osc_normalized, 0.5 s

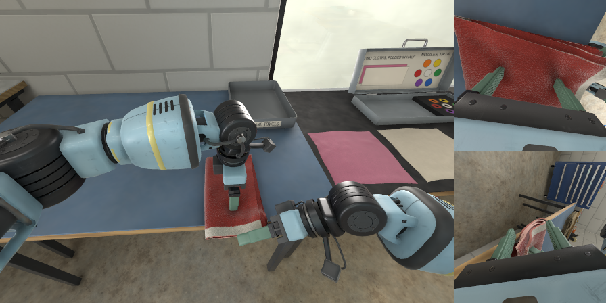R 366 -69 825, 3 81 -58, -36 55 75, 62. L 496 -38 826, 0 0 -100, -100 1 0, 100. Base. Head -4 45. Camera 217 -6 1242, 71 -5 -71, -7 -100 0

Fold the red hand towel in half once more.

[0.049, -0.045, 0.027, 0.026, 0.283, -0.184, 0.50, 0.000, 0.000, 0.000, 0.000, 0.000, 0.000, -0.82, 0.000, 0.000, 0.000, 0.000, 0.000]
